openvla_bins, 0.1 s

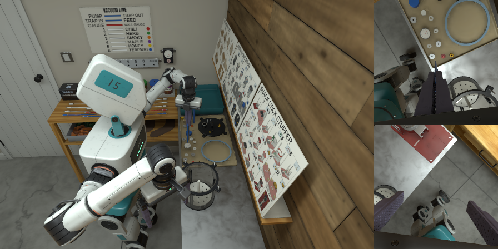R -62 282 746, 1 76 65, -81 39 -44, 128. L 10 -7 1265, 1 75 66, 97 16 -19, 3. Base. Camera 1997, -1 -75 -66

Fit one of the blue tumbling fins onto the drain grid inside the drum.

128 128 128 128 128 128 255 129 136 111 127 131 130 0 128 128 128
